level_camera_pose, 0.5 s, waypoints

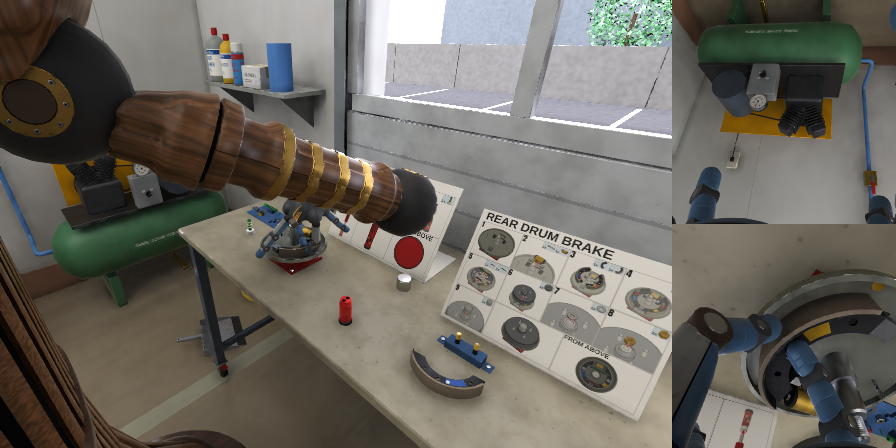R -89 554 912, -4 100 8, -52 -9 85, 14, tips 0 -17 179, 146 0 157, 0 17 179, -143 0 160. L -842 275 1269, -20 87 46, -17 43 -89, 195, tips 0 110 179, 143 0 160, 0 -110 179, -143 0 160. Base. Camera 653, 0 47 88, 100 0 0
R478639478496600508448491585014t500500500i500500500m500500500r500500500 L290569567480587546483543411195t500500500i500500500m500500500r500500500 B500500500

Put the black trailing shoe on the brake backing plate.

R480633474497599510444490583018t500498500m500502500r496500496 L290569567480587546483543411172t500486500i503500498m500516500r497500498
